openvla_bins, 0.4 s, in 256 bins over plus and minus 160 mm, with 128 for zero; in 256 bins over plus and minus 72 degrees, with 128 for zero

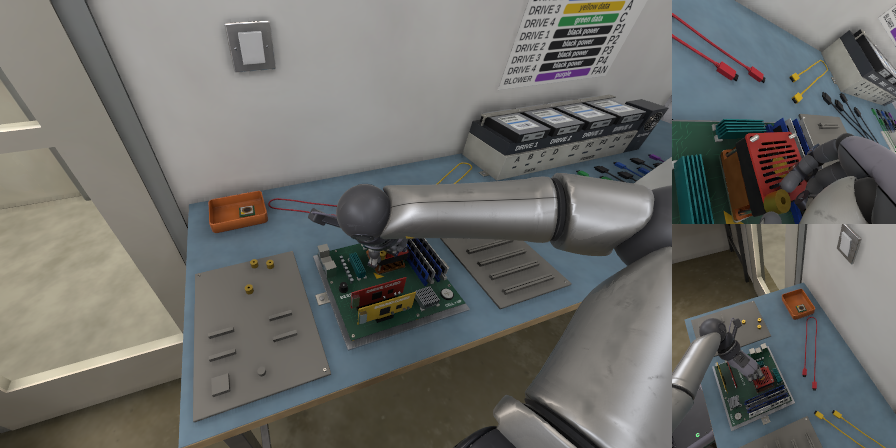R 86 62 556, 0 75 66, 63 -51 58, 11, tips 14 23 91, 14 56 91, 5 37 62, -8 34 55. Base. Head -30 42. Camera 477, 0 -74 -67

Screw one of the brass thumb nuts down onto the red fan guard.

128 127 129 128 69 74 36 128 128 128 128 128 128 128 128 128 128 128 128 128 128 128 128 128
